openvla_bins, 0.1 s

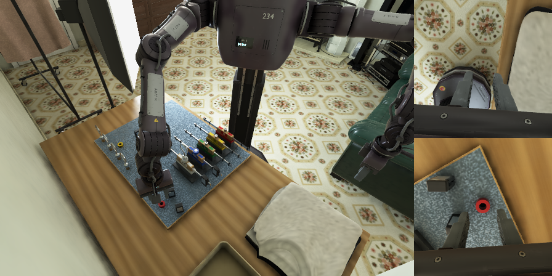R -171 214 787, 0 69 73, -92 28 -27, 39. L 520 120 736, -1 69 73, -72 50 -48, 28. Base. Camera 1542, 0 -69 -73

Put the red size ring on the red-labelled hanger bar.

128 134 134 128 128 128 91 128 128 128 128 128 128 65 128 128 128
